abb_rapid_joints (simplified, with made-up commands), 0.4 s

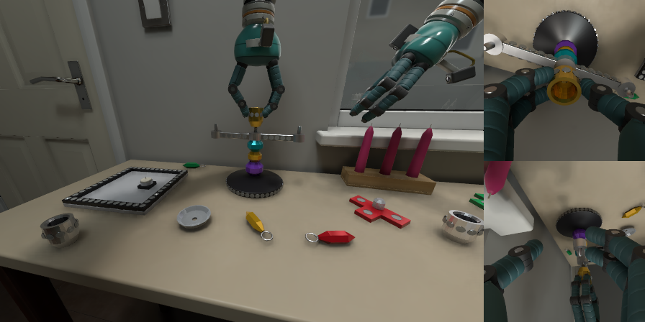R joints 97 73 -60 92 114 -68 -130, 574 -157 183, 10 56 -82, -98 20 1, 43, tips 0 -31 145, 12 29 147, -12 30 147. L joints 146 38 -124 77 -45 66 152, 572 52 181, 2 -1 -100, -24 97 -1, 24, tips 0 23 145, 12 -18 146, -12 -19 147. Torso joints 395. Base. Head 10 20. Camera 189 16 201, 93 16 -34, 17 -98 0
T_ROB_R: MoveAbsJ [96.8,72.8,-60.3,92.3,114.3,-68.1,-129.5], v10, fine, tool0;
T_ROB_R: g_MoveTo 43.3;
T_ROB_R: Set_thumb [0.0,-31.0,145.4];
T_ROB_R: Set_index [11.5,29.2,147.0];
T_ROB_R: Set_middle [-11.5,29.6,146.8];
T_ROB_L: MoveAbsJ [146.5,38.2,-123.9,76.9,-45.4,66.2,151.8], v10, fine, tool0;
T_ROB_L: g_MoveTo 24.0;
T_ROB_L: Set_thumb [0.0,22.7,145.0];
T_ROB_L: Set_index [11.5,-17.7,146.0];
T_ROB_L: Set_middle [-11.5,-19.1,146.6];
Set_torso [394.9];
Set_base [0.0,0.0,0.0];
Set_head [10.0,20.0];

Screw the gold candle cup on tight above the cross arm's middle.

T_ROB_R: MoveAbsJ [96.8,72.7,-60.3,92.2,114.3,-68.1,-129.6], v10, fine, tool0;
T_ROB_R: g_MoveTo 42.9;
T_ROB_R: Set_thumb [0.0,-30.6,146.1];
T_ROB_R: Set_index [11.5,28.7,146.9];
T_ROB_R: Set_middle [-11.5,29.7,146.7];
T_ROB_L: MoveAbsJ [145.6,37.9,-124.1,77.3,-45.8,65.0,152.1], v30, fine, tool0;
T_ROB_L: g_MoveTo 8.8;
T_ROB_L: Set_thumb [0.0,8.6,140.0];
T_ROB_L: Set_index [11.5,-9.3,142.9];
T_ROB_L: Set_middle [-11.5,-5.9,141.7];
